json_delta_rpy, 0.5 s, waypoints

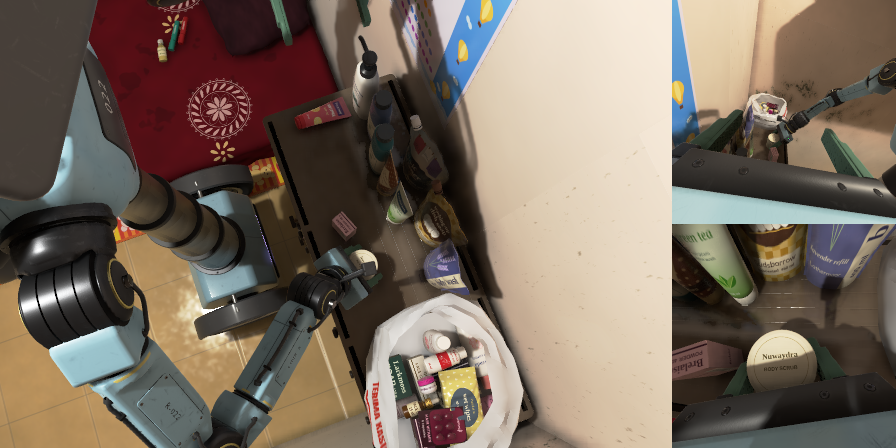R 387 -276 26, 59 16 -79, 27 -96 0, 63. L 424 47 403, -7 -98 -16, -100 7 4, 110. Camera 291 -363 1116, 6 17 -98, 94 -34 0

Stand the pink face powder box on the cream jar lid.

{"right": {"position": {"x": -0.6, "y": -0.3, "z": -1.2}, "grip": 0.74}, "left": {"position": {"x": 0.4, "y": -0.3, "z": -0.2}}}
